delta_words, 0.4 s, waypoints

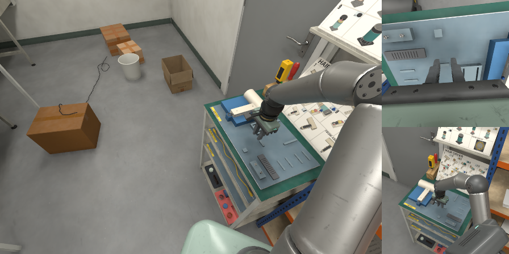R 292 629 457, 0 100 0, -35 0 94, 22. Camera 1546, 0 78 62, 100 0 0

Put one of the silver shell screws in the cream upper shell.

R left 18 down 8 near 112
